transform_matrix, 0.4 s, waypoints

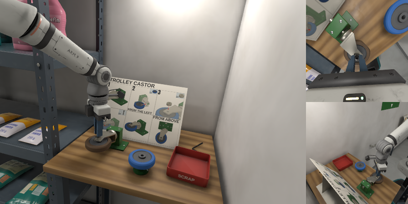R 551 23 115, 0 0 -100, -29 -96 0, 12. Base. Camera 148 -485 469, 79 53 -32, 58 -81 10
matrix: 0.958 -0.286 0.003 0.551 -0.286 -0.958 0.002 0.023 0.002 -0.003 -1.000 0.115; gripper: 0.012
base: 0.000 0.000 0.000

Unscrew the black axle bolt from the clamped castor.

matrix: 0.984 -0.181 0.002 0.551 -0.181 -0.984 0.003 0.023 0.001 -0.003 -1.000 0.116; gripper: 0.030
